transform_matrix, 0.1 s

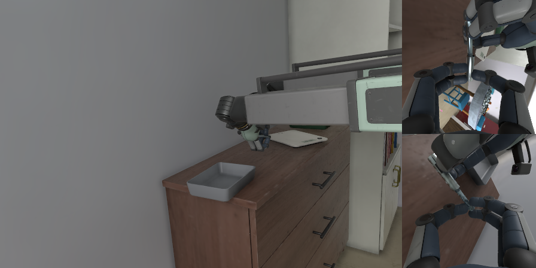R 666 -323 86, 14 76 -64, 60 45 66, 0, tips 0 -10 130, 12 9 131, -12 6 130. L 598 -319 93, -17 -83 -53, -10 -52 85, 5, tips 0 12 129, 12 -9 131, -12 -9 131. Camera 313 636 348, 47 -85 -22, -88 -46 -9
right matrix: -0.787 0.602 0.139 0.666 0.477 0.449 0.756 -0.323 0.392 0.661 -0.640 0.086; gripper: 0.000; thumb: 0.000 -0.010 0.130; index: 0.012 0.009 0.131; middle: -0.012 0.006 0.130
left matrix: 0.981 -0.098 -0.165 0.598 -0.192 -0.524 -0.830 -0.319 -0.005 0.846 -0.533 0.093; gripper: 0.005; thumb: 0.000 0.012 0.129; index: 0.012 -0.009 0.131; middle: -0.012 -0.009 0.131

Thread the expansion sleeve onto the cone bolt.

right matrix: -0.788 0.600 0.140 0.666 0.476 0.450 0.756 -0.324 0.390 0.662 -0.640 0.086; thumb: 0.000 -0.004 0.125; index: 0.012 0.004 0.127; middle: -0.012 0.004 0.128
left matrix: 0.981 -0.099 -0.165 0.598 -0.193 -0.524 -0.830 -0.319 -0.005 0.846 -0.533 0.093; gripper: 0.000; thumb: 0.000 0.004 0.123; index: 0.012 -0.003 0.128; middle: -0.012 -0.004 0.129
